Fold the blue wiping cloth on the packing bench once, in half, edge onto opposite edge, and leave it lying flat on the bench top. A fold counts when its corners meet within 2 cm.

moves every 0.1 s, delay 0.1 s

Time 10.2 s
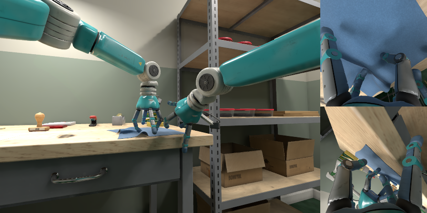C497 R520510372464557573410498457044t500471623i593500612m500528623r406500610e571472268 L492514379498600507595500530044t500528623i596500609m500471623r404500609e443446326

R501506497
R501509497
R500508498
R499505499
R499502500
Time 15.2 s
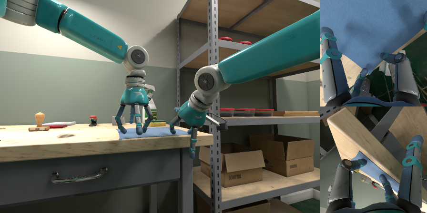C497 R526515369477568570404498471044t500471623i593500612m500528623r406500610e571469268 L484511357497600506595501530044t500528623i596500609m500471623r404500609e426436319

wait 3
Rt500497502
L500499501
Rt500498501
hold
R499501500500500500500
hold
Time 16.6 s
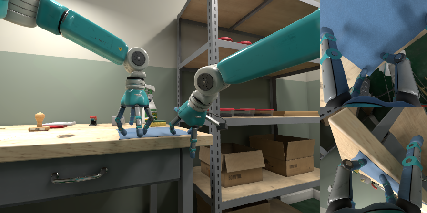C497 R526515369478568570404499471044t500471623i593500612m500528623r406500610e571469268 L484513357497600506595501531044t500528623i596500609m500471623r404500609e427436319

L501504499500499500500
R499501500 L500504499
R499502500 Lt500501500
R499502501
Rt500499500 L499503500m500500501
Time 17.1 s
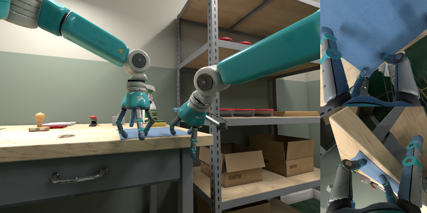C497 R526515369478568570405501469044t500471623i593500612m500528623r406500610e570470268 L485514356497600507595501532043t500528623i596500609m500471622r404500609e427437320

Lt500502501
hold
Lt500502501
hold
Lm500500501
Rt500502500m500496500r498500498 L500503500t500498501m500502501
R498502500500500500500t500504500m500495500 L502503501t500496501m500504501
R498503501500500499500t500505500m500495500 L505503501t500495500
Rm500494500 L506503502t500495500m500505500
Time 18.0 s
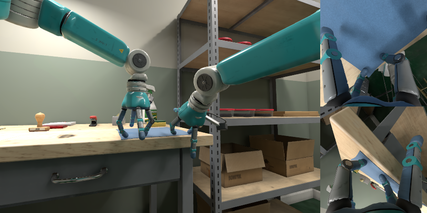C497 R526515370478568570405501469040t500472623i593500612m500526623r406500610e570470269 L485514357497600506595501532038t500525623i596500609m500473623r404500609e428437320

R499502500t500505500 L507503502t500495500m500505500
Rt500505500m500495500 L508503503t500496500m500505500
R500503501t500505500m500494500 L508503503t500496500m500504500
R500503501500500499500t500505500 L507503503t500497501m500504501
Rt500505500m500494500 L507503502t500498501m500503501
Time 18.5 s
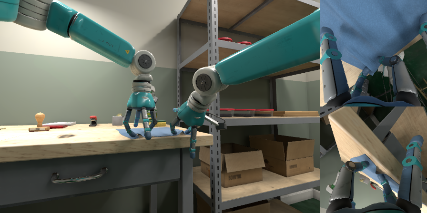C497 R525515370478568570405501469029t500479623i593500612m500521624r406500610e569470269 L489514358496600506595501532022t500515622i596500609m500480622r404500609e432437321

R500504501t500505500m500494500 L507503502t500498501m500503501
Rt500505500m500494500 L507503503t500497501m500504501
Rt500505500m500493499 L508503503t500497501
Rt500505500m500493499 L508503503t500497501m500503501
Rt500505500m500493499 L508503503t500497501m500503501
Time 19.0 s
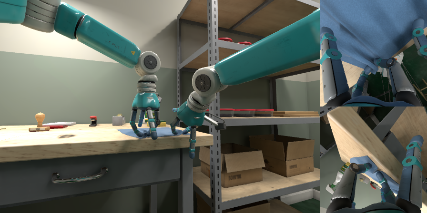C497 R525515370478568570405502469018t500486623i593500612m500517624r406500610e569470269 L493514359497600506595501532010t500509622i596500609m500485622r404500609e435438322

Rt500505500m500494500 L507503503t500497501m500504501
Rt500506500m500494500 L505504502t500496500m500499500
Rt500506500m500494500 L503504501t500495500
R500504501t500506499m500494499 Lt500495500
Rt500506499m500493499 Lt500497498m500508497
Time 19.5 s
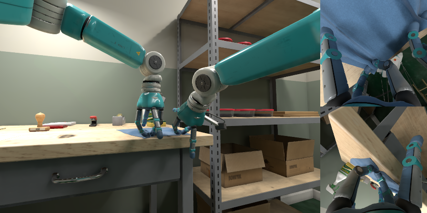C497 R525515370479568570405502469004t500493624i593500612m500510624r406500610e569470269 L496514360497600506595501532007t500505623i596500609m500484623r404500609e438439323

Rt500507499m500492500 Lt500489491i498500502m500522488r502500502
Rt500504498m500496498 Lt500481484i495500504m500533478r505500504
Rt500513492i502500498m500482489r499500499 Lt500479482i494500505m500532475r506500505
Rt500524484i500500499m500469477r502500501 L499502501t500480483i495500504r505500504
Rt500530477i497500502m500461466r504500503 Li495500504r505500504
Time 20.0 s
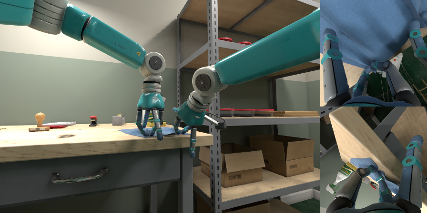C497 R525515370479568570405502469000t500495624i592500612m500509625r406500611e569470269 L496514360497600506595501532000t500501621i592500613m500488621r408500613e438439323

Rt500529478i496500503r505500504 Li495500504r505500504
Ri497500502r504500503 Li494500504r506500504
Ri498500501r502500502 Li496500503r504500503
Rr502500501 Lm500531476
Ri501500499 Li498500501r502500501
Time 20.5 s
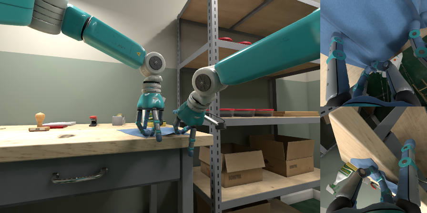C497 R525515370479568570405502469000t500496624i584500618m500509625r414500617e569470269 L496514360497600506595501532000t500502621i585500617m500488621r415500617e438439323

Rr501500501 Li499500500r501500500
Ri503500498r504500502 Lt500480484
Li498500501r502500501
Rr502500501 Li495500503r505500503
Rr503500501
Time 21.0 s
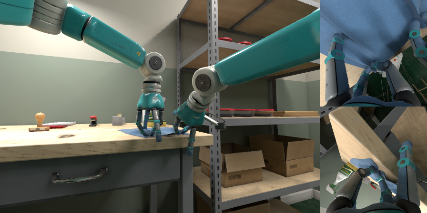C497 R525515370479568570405502469000t500496624i581500620m500509625r418500619e569470269 L496514360497600506595501532000t500501621i583500618m500488621r417500618e438439323

Rr503500502
hold
Rr503500501
Rr501500500
hold
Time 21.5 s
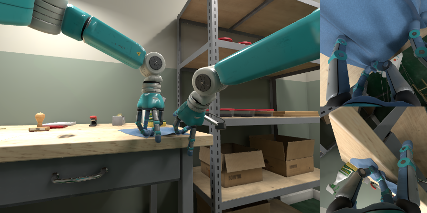C497 R525515370479568570405502469000t500496624i582500619m500509625r423500621e569470269 L496514360497600506595501532000t500501621i578500621m500488621r422500621e438439323

Rr502500501
hold
hold
Rr501500500
hold
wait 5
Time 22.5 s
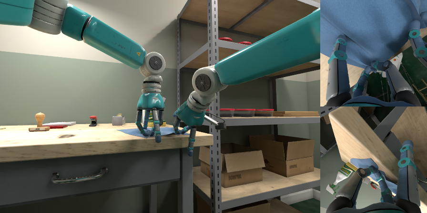C497 R525515370479568570405502469000t500496624i582500619m500509625r425500622e569470269 L496514360497600506595501532000t500501621i578500621m500488621r422500621e438439323

hold
hold
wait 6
R500500500499500501500 L500497500500498500500
R501493498 L500490499501497500500
R501479496 L500478496
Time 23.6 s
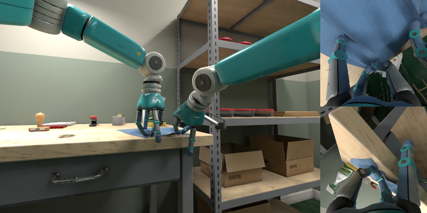C497 R525515370478568570405501469000t500496624i583500619m500509625r425500622e570469268 L496514360497600506594501534000t500501621i578500621m500488621r422500621e438438322

R500465494501500501500t500526480m500464470 L500466493502499500500
R499457491503500501500t500521486i501500499m500471480r501500501 L501457491503499500500
R501453490504500502500t500516490m500477486e513469491 L502453491504500501500
R502451489506500502500 L502451490506501503500
R501450489508500502500i503500498 L501451488508501503500e502477481
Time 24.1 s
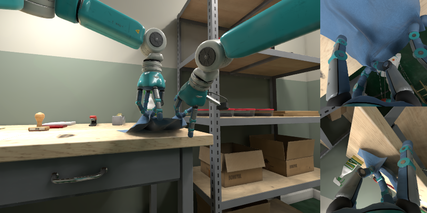C497 R526495366477564573405500470000t500496625i581500620m500509625r425500622e576456264 L497494356495599512594500535000t500501621i578500621m500488621r422500621e436429316

R500451488509500503500 L502452487508500503500
R501452487509500503500r499500499 L502453487509500504500
R502455487508500503500 L502456487509500504500
R501460487508500503500e511477485 L502460486508500503500
R501467488507500502500 L501467488507501502500
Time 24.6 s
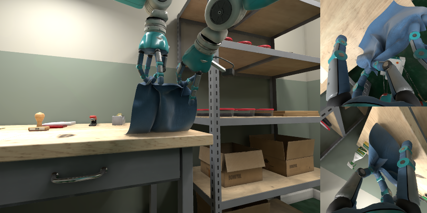C497 R527470360474551582405500470000t500496625i581500620m500509625r425500622e583442257 L497470350489596527594500535000t500501621i578500621m500488621r422500621e437418306

R501474490505500501500 L501474491505501502500
R500483494504500501500 L501483494503500502500
R500489497 L501489496502500501500
R500495498
hold
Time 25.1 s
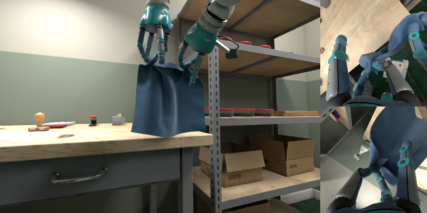C497 R527460357473544586405500470000t500496625i581500620m500509625r425500622e585438254 L498460347487593534594501534000t500501621i578500621m500488621r422500621e438416302

hold
L500499499
hold
hold
hold
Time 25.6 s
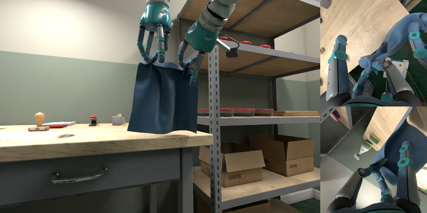C497 R527460357473544586405500470000t500496625i581500620m500509625r425500622e585438254 L498459347487593534594501534000t500501621i578500621m500488621r422500621e438416302

L499498498
hold
hold
hold
hold
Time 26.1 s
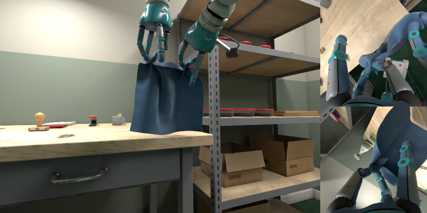C497 R527460357473544586405500470000t500496625i582500620m500509625r425500622e585438254 L498459346487593534594501534000t500501621i578500621m500488621r422500621e438416302

hold
hold
hold
hold
hold
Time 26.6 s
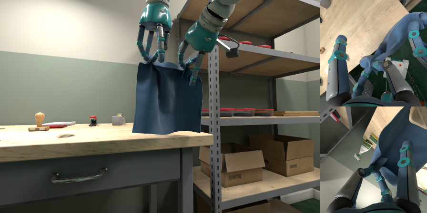C497 R527460357473544586405500470000t500496625i582500620m500509625r425500622e585438254 L498459346487593534594500534000t500501621i578500621m500488621r422500621e438416302

hold
hold
hold
hold
hold
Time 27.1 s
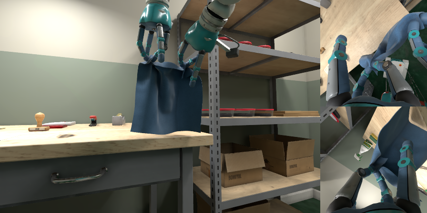C497 R527460357473544586405500470000t500496625i582500619m500509625r425500622e585438254 L498459346487593534594500534000t500501621i578500621m500488621r422500621e438416302

hold
hold
hold
hold
hold
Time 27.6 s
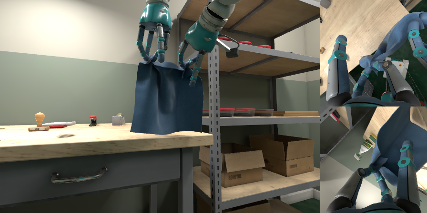C497 R527460357473544586405500470000t500496625i582500619m500509625r425500622e585438254 L498459346487593534594500534000t500501621i578500621m500488621r422500621e438416302

hold
hold
hold
hold
hold
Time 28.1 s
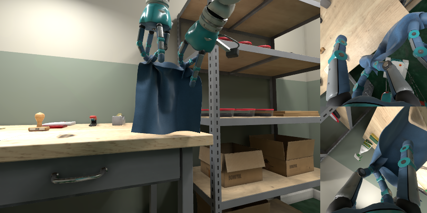C497 R527460357473544586405500470000t500496625i582500619m500509625r425500622e585438254 L498459346487593534594501534000t500501621i578500621m500488621r422500621e438416302

hold
hold
hold
hold
hold
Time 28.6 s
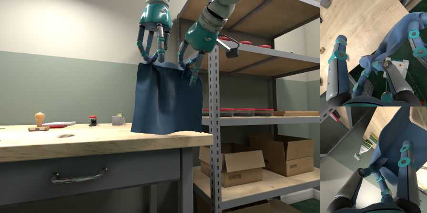C497 R527460357473544586405500470000t500496625i582500619m500509625r425500622e585438254 L498459346487593534594501534000t500501621i578500621m500488621r422500621e438416302

hold
hold
R498500500501499501500 L497500504501501500500
R498503502503497502500 L495502509502503500500
R497507507504495502500 L493506515503506500500
R497510512504494501500 L492508520504508501500
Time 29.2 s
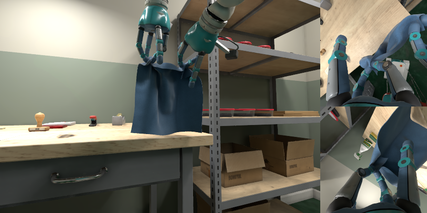C497 R527461358470541586405500467000t500496625i582500619m500509625r425500622e586440255 L497460349488592536595500531000t500501621i578500621m500488621r422500621e436417304

R495511518504493501500 L491509525505509501500e492506506
R493512522505493502500 L490509529505508501500
R493512523506494503500 L491510529505507501500
R494512521506495503500 L492511527504506501500
R495510516505497502500 L493509520503504500500
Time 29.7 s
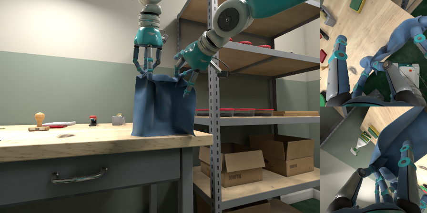C497 R523468369459533585410500456000t500496625i583500619m500509625r425500622e582454262 L492466364492589545599500517000t500501621i578500621m500488621r422500621e432421308

R497507511503500502500 L495506513502502500500
R498503505 L497502506501501500500
R499500501501500500500
hold
hold
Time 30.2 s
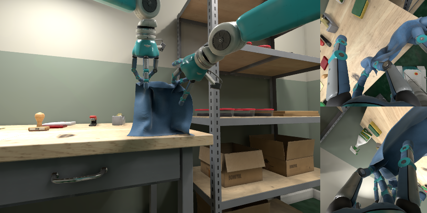C497 R522471373457529585411500455000t500496625i583500619m500509625r425500622e580458264 L491469369493588547599500514000t500501621i578500621m500488621r422500621e431423309

hold
L500499499
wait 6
R500494498499499500500 L500493497499500500500
R502488495499498500500 L501487494
R505479487498496499500 L504479485
R507473479497494498500e517487492 L506475477500499500500
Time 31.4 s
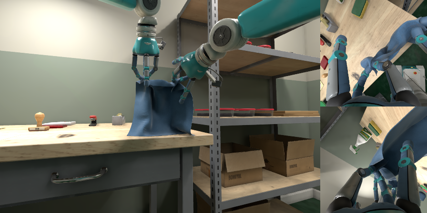C497 R523468372455530584412499453000t500496625i583500619m500509625r425500622e583456263 L491466368493589546599500514000t500501621i578500621m500488621r422500621e432421308

R508473472497493497500 L508477470498498500500
R509478468497494497500 L510483466497497500500
R510486466497496498500 L511491463496497499500e505489488
R510491466497497498500 L510496463496498499500
R508496470497497498500 L508500468496498500500
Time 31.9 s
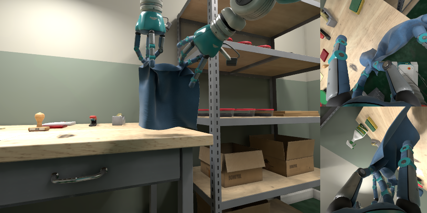C497 R527459356449537578417500445000t500496624i583500619m500509625r425500622e596448254 L496458351493591542598500518000t500501621i578500621m500488621r422500621e434416302

R506499477497498498500 L506502475497498500500
R505502485 L505503484498499499500
R502501490499499499500 L502501490
L500499495499500500500
R500498498
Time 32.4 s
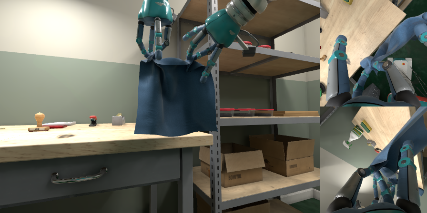C497 R530459347448541575418500443000t500496624i583500619m500509625r425500622e602447250 L499459341492592538598500520000t500501621i578500621m500488621r422500621e434414300

hold
hold
hold
hold
L500499499
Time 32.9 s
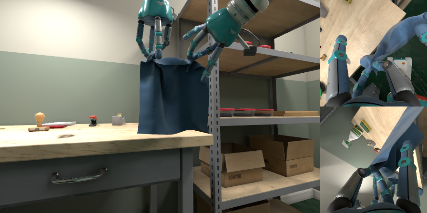C497 R530459347447541575418500442000t500496624i583500619m500509625r425500622e602447250 L499459341492592538598500520000t500501621i578500621m500488621r422500621e435414300

hold
hold
hold
hold
hold
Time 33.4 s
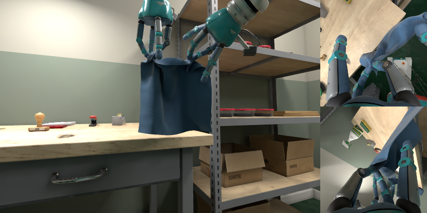C497 R530459347447541575418500442000t500496624i583500619m500509625r425500622e602447250 L499459341492592538598500520000t500501621i578500621m500488621r422500621e435414300

hold
hold
hold
hold
hold
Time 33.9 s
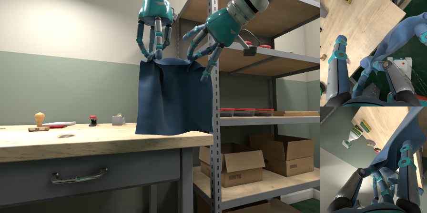C497 R530459347447541575418500442000t500496624i583500619m500509625r425500622e602447250 L499459341492592538598500520000t500501621i578500621m500488621r422500621e435414300

hold
hold
hold
hold
hold
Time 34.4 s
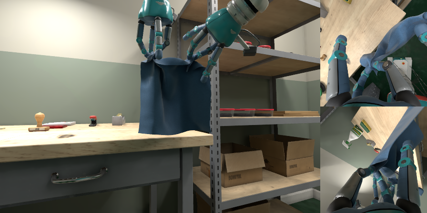C497 R530459347447541575418500442000t500496624i583500619m500509625r425500622e602447250 L499459341492592538598500520000t500501621i578500621m500488621r422500621e435414300

hold
hold
hold
hold
hold
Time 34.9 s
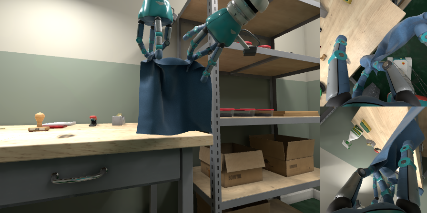C497 R530459347447541575418500442000t500496624i583500619m500509625r425500622e602447250 L499459341492592538598500520000t500501621i578500621m500488621r422500621e435414300

hold
hold
hold
hold
hold
